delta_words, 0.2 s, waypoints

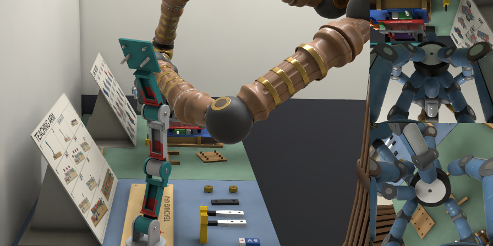R -78 474 1962, -2 56 -83, 1 83 56, 75, tips 0 -48 179, 47 0 179, 0 47 179, -48 0 179. L -77 462 1938, 2 56 83, -72 59 -38, 36, tips 0 27 179, 27 0 179, 0 -28 178, -28 0 178. Base. Camera 652, 1 27 96, 100 -2 0

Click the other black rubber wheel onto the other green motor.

R up 3 away 5 tipaway 0 open 1t500499500i500500500m500500500r500500500 L close 4t500499500i498499499m500502499r502501499 B500500500
